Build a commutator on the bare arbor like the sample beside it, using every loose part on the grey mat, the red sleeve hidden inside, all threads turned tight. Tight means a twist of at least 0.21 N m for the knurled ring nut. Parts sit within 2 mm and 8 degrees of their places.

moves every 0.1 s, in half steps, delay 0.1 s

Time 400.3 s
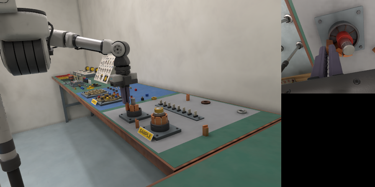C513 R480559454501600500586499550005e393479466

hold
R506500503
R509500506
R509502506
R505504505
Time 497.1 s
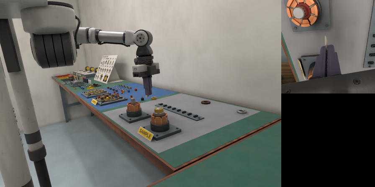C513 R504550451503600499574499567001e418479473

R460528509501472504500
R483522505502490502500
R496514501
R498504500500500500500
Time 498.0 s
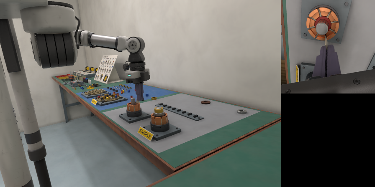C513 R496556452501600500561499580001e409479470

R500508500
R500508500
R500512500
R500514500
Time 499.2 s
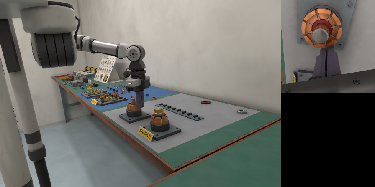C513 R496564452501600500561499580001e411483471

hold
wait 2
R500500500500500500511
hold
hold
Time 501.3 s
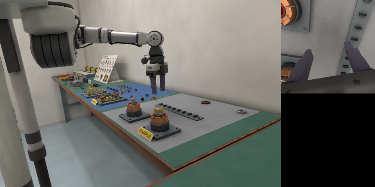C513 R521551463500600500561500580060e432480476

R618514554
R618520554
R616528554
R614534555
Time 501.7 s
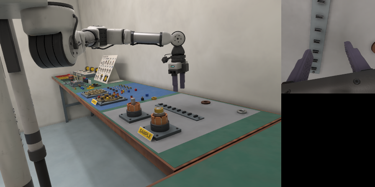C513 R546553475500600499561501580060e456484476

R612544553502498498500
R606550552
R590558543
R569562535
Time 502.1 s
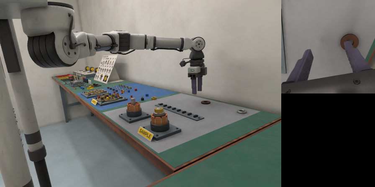C513 R570562486500600499560501580060e482492468

R541552522
R516536511
R503520507
hold
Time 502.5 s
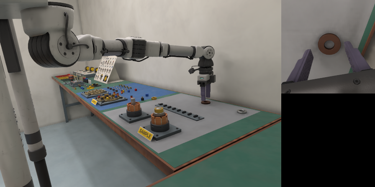C513 R579573490500600499560501580060e495500460

R500502500
hold
hold
R500506502
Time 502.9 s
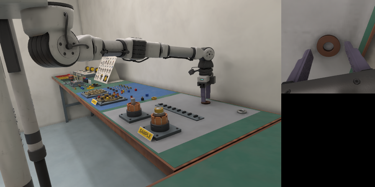C513 R579574490500600500560500580060e495501460

R500514502
R500516500
R502514500500500500494
hold
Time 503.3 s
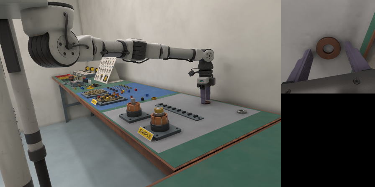C513 R579576491500600500560500580060e496502460

hold
R500500500
hold
R500500500500500500494
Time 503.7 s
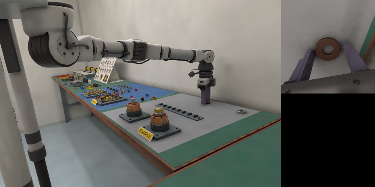C513 R579577491500600500560500580054e496502459

hold
R500500500500500500494
hold
R500500500500500500494
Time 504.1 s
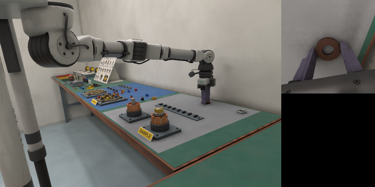C513 R579577491500600500560500580046e496502459

hold
R500492500
R498482500
R490462498
R479444492
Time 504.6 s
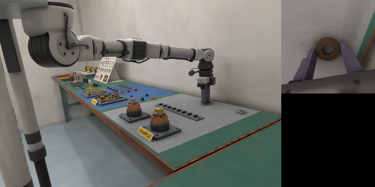C513 R579574490500600500560500580045e496502460

R452428483
R427422474
R406428469
R395438462e387458542
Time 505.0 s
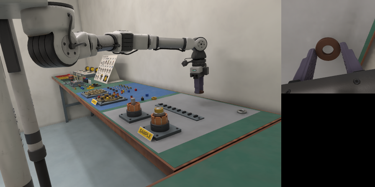C513 R568559487501600501560499580045e482492468

R389448461
R387456461498500502500
R386464459
R384468458
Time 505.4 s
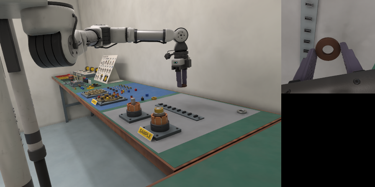C513 R545548478501600501560499580045e457483476

R384472458
R382480458
R382486458e385486483
R380492458e382496476
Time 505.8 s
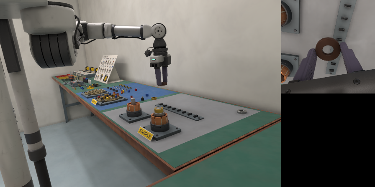C513 R520543470501600501560499580045e433476475

R382502458e386498469
R386516459
R407530467
R431540475
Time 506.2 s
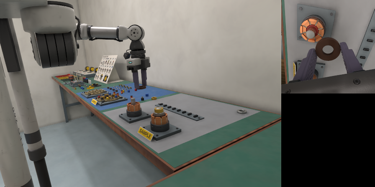C513 R495544461501600501560499580045e408475469

R460540485
R483530493
R496516499
hold
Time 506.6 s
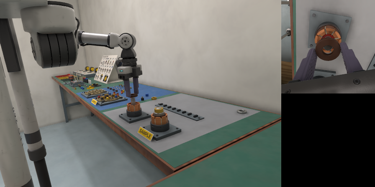C513 R488551458501600500560499580045e399478465

hold
hold
R500504500
R500508500
R500510500
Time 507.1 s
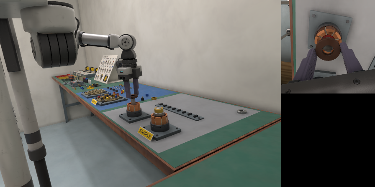C513 R488552458501600500560499580045e399479465

R500510500
R500512500
R500516500
R500520500
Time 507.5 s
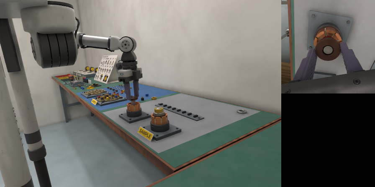C513 R488555458501600500560499580045e399480466

R500524500
R500524500
R500518502
R500510500
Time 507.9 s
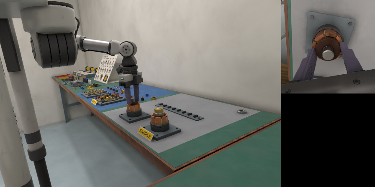C513 R488560459501600500560499580045e400482466

hold
hold
hold
R500500500500500500511
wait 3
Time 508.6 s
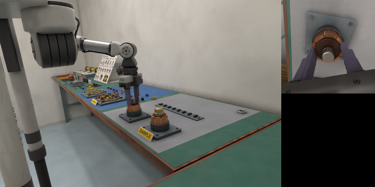C513 R488561458501600500560499580045e400483467

hold
hold
R500494500
R500484500
R500474500500500500496
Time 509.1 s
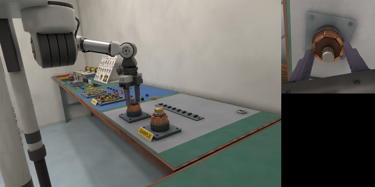C513 R488560458501600500560499580056e400483467

R500468500
R510458500
R525446498
R556444494e553482522
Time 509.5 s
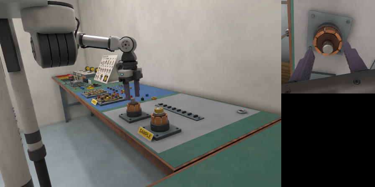C513 R489553458501600500560499580052e400479466

R591454490
R616468489
R626480489
R626492489500498500500
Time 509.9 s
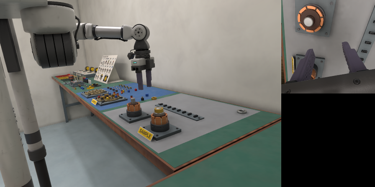C513 R506543457501600500560500580052e418475472

R626502489
R628508489
R628512487
R626516487500498498500
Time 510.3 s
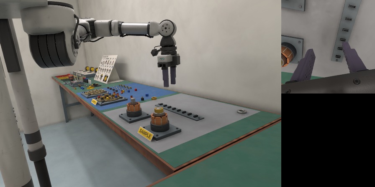C513 R537543454500600499559501581052e453475475

R626522489e617528481
R626528491e617534473
R624532490e617534462
R622536490502498498500
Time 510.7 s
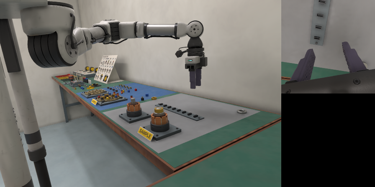C513 R560547451500600499558501581052e473480471

R621542492
R620550491
R613558492
R599566494
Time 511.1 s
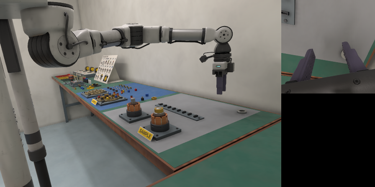C513 R586555448499600499558501582052e497488458

R580570496502498498500
R553564500
R526552501
R509534504
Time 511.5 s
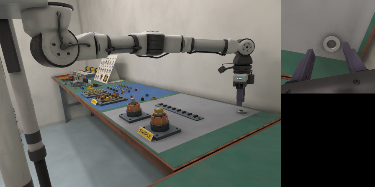C513 R603569446499600499557501582052e514498442

hold
R499504504
hold
hold
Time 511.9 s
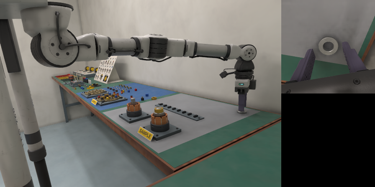C513 R604573447500600500557500582052e515501440

hold
R500506500
R500514500
R500518500
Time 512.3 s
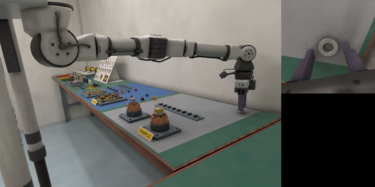C513 R604574447500600500557500582052e515501440

R500516500500500500460
R500510500500500500460
R500504500500500500460
R500500500500500500460
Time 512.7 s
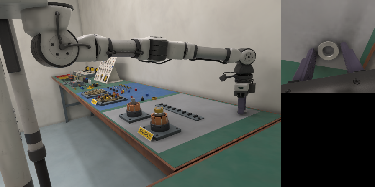C513 R604577447500600500557500582040e515503439

R500500500500500500490
R500500500500500500490
R500498500500500500490
R500492500
R500482500
R492460501
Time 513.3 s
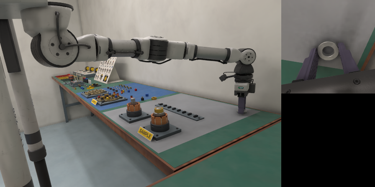C513 R604577447500600500557500582038e515502439

R477440504
R444426506
R415420509498502500500
R394426511
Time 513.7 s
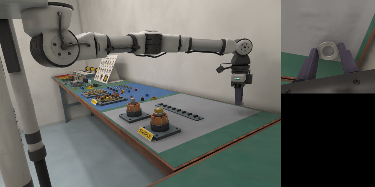C513 R598565447500600501557499582038e509495448

R384438511
R376450510
R374456511
R374462511e383472548
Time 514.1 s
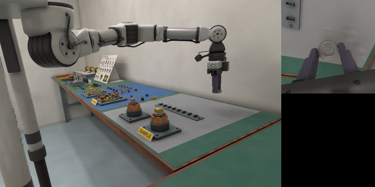C513 R575551450501600500558499582038e486483465

R372468513
R370474513500502502500
R370476513
R370482513
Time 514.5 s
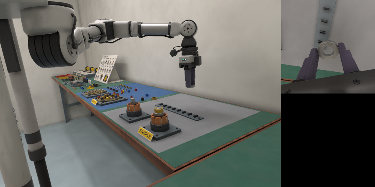C513 R548544453501600500558499581038e460477474

R370486513
R370492513e369496492
R370498513498502502500
R370510513
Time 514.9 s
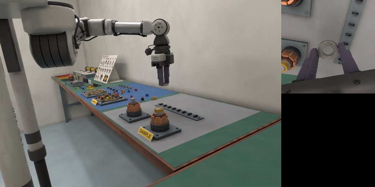C513 R520541455501600501558499581038e432473474

R374520511
R393534509
R419544508
R454544506
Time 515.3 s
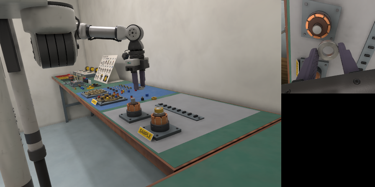C513 R492546458501600500559499581038e401476466

R479534502
R494518501
hold
hold
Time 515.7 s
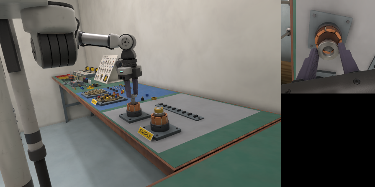C513 R488552458501600500559500581038e399478465

hold
R500504500
R500508500
R500510500
R500510500e502512502
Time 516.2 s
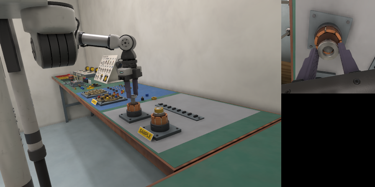C513 R488553459501600500559500581038e399479465

R500512500
R500516500
R500520500
R500520500
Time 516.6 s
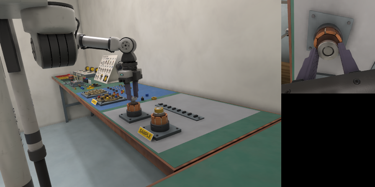C513 R488556459501600500559500581038e399481466

R500516500
R500512500
hold
hold
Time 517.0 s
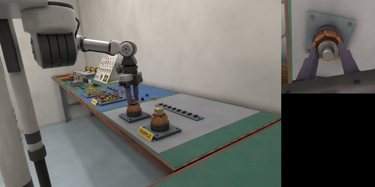C513 R488559459501600500559499581038e400483466

R500502500
hold
R500502500500500500510
hold
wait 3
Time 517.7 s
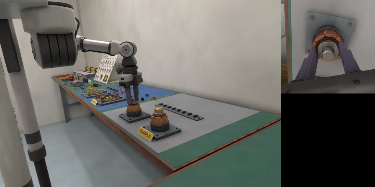C513 R488560459501600500559499581047e400483466

hold
R500494500
R500486500
R500478500
R500472500
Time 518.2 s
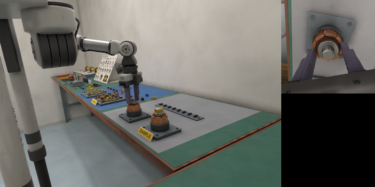C513 R488558459501600500559499581048e399481466

R503464507500500500496
R508452522
R519452550500498500500
R531464585500496500500
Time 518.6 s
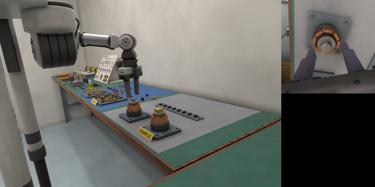C513 R489550460501600500559499581048e399478465

R541480609500496500500
R545498618500496500500
R545512620500494500500
R545522620502494500500e564532530
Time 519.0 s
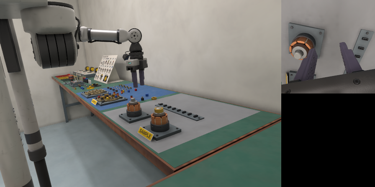C513 R496546481501600500557500582044e407478469

R543532618502494500500
R544540616502494500500
R543550612502494500500
R541558609502494498500
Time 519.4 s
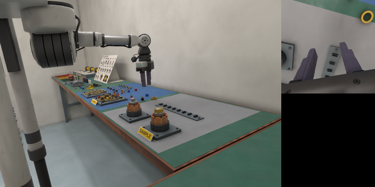C513 R506552506500600499553501585044e422484475

R535566596502494498500
R527570574
R518566548502498500500
R509550526
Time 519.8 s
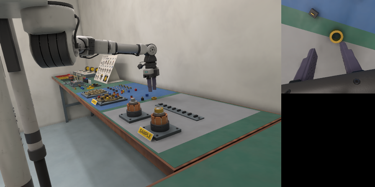C513 R514566527500600499550501587044e441496478

R504532511
hold
R500504500
hold
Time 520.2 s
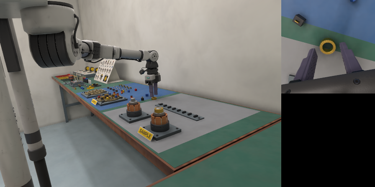C513 R514572529500600499549501587044e442498478

hold
R500506500
R498514500
R498522500
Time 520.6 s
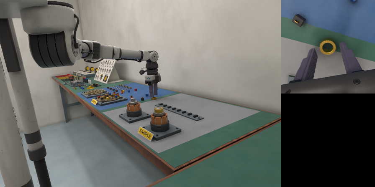C513 R514573529500600500549500587044e442498478

R500524500500500500460
R500516500500500500460
R500506500500500500460
hold
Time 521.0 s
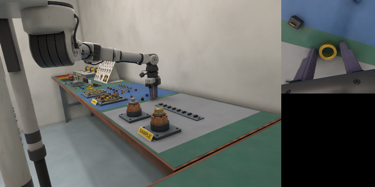C513 R514577529500600500549500587043e442500478

R500500498500500500464
hold
R500498500
R500492500
